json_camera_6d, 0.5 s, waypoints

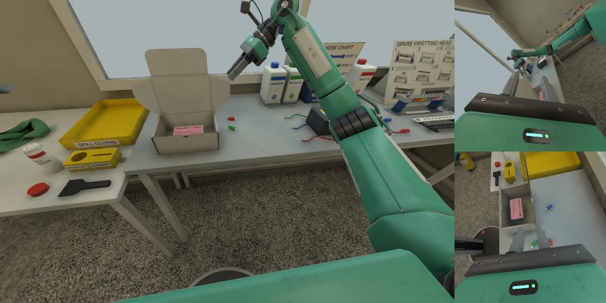R 14 -261 512, -70 58 43, -14 -69 71, 26. L -352 -121 220, 95 -21 22, 18 97 16, 47. Base. Head -8 44. Camera 392, 0 -72 -70
{"right": {"position": [0.014, -0.261, 0.512], "rotation": [-0.704, -0.438, -0.559, -0.136, -0.690, 0.711], "gripper": 0.026}, "left": {"position": [-0.352, -0.121, 0.220], "rotation": [0.249, 0.114, -0.962, 0.177, 0.971, 0.161], "gripper": 0.047}, "base": [0.000, 0.000, 0.000], "head": [-0.140, 0.768]}

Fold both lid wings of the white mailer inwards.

{"right": {"position": [0.012, -0.271, 0.530], "rotation": [-0.691, -0.453, -0.564, -0.129, -0.690, 0.712], "gripper": 0.026}, "left": {"position": [-0.303, -0.184, 0.248], "rotation": [0.127, 0.236, -0.963, 0.001, 0.971, 0.238], "gripper": 0.034}, "base": [0.000, 0.000, 0.000], "head": [-0.140, 0.768]}
